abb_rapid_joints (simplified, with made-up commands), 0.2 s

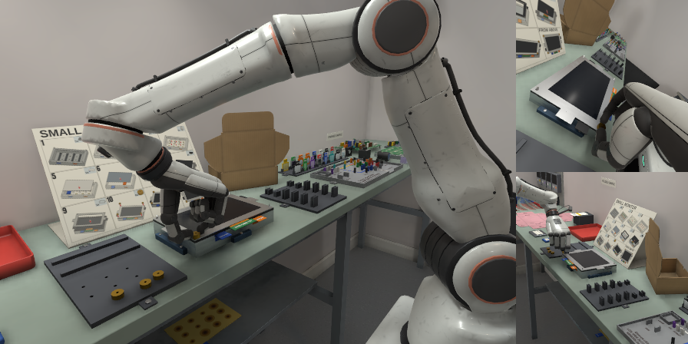R joints -37 19 93 -69 115 96, 519 186 43, 1 -5 -100, -2 -100 5, 4, tips 24 49 154, 26 83 156, 9 64 89, -14 61 80, -31 60 72. Torso joints 355. Base. Camera 11 531 339, 66 -70 -25, -73 -68 -2
MoveAbsJ [-37.3,19.3,93.1,-69.1,115.4,95.5], v10, fine, tool0;
g_MoveTo 3.6;
Set_thumb [23.9,48.5,153.8];
Set_index [25.7,82.6,156.4];
Set_middle [9.3,64.3,89.1];
Set_ring [-14.2,61.3,79.5];
Set_little [-31.1,59.6,72.2];
Set_torso [354.9];
Set_base [0.0,0.0,0.0];

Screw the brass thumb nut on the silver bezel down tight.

MoveAbsJ [-33.0,28.1,80.6,-70.3,135.2,99.4], v300, fine, tool0;
g_MoveTo 0.0;
Set_thumb [25.8,54.1,151.9];
Set_index [26.6,77.3,154.0];
Set_middle [9.3,64.3,89.0];
Set_ring [-14.3,61.6,79.2];
Set_little [-30.5,59.6,72.2];
